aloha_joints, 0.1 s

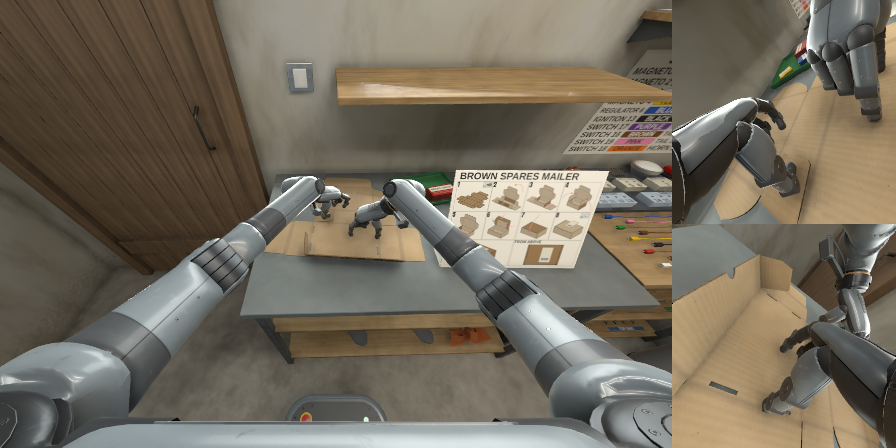R joints 41 27 -33 71 74 -68 -54, 631 -97 817, 2 3 -100, 21 98 3, 51, tips 17 -1 124, 28 90 125, 6 44 74, -13 41 65. L joints 56 12 -39 42 69 -40 -35, 738 2 822, 14 -17 -98, -62 75 -21, 34, tips 16 -12 112, 27 -81 113, 6 -44 75, -13 -40 67. Torso joints 669. Base. Head 0 48. Camera 121 1 1423, 67 0 -74, 0 -100 0
[0.971, 0.201, -0.673, 0.737, 1.206, -0.695, -0.609, 0.36, 0.016, -0.012, 0.112, 0.027, -0.081, 0.113, 0.006, -0.044, 0.075, -0.013, -0.040, 0.067, 0.715, 0.471, -0.573, 1.233, 1.284, -1.194, -0.935, 0.53, 0.017, -0.001, 0.124, 0.028, 0.090, 0.125, 0.006, 0.044, 0.074, -0.013, 0.041, 0.065, 0.669, 0.000, 0.000, 0.000, 0.001, 0.837]

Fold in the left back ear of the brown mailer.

[0.980, 0.216, -0.658, 0.740, 1.226, -0.713, -0.623, 0.36, 0.017, -0.012, 0.112, 0.027, -0.081, 0.114, 0.006, -0.044, 0.074, -0.013, -0.040, 0.067, 0.715, 0.448, -0.588, 1.167, 1.287, -1.173, -0.981, 0.57, 0.017, -0.001, 0.124, 0.028, 0.096, 0.125, 0.006, 0.044, 0.073, -0.013, 0.041, 0.065, 0.667, 0.000, 0.000, -0.001, 0.001, 0.837]
